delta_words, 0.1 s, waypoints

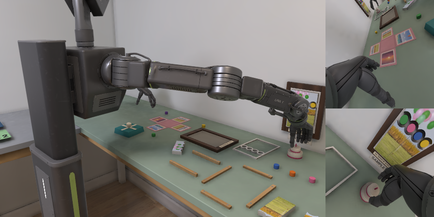R 509 421 930, 0 100 0, 75 0 66, 51, tips 13 9 105, 18 72 105, 3 73 105, -10 73 102, -23 75 91. L -111 408 1461, -10 99 4, -95 -11 30, 81, tips 13 10 103, 18 -89 104, 3 -90 105, -11 -90 102, -24 -88 86. Base. Camera 480, -1 28 96, 100 2 0

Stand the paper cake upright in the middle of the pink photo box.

R down 16 near 1 tipaway 0 open 2t500498500i500501500m500499500r500500500l500500500 L right 0 tipaway 0 B500500500
